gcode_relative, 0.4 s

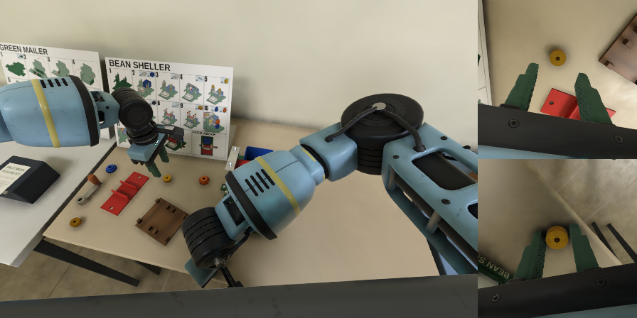R 281 40 814, 0 0 -100, -70 71 0, 30. L 544 211 877, 1 0 -100, -97 26 -1, 46. Base. Head -3 50. Camera 171 -4 1347, 64 -3 -77, -5 -100 0

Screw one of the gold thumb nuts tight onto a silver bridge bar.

T1 G91 G1 X0.0 Y0.0 Z0.0 A0.0 B0.2 C-0.1 S0.4
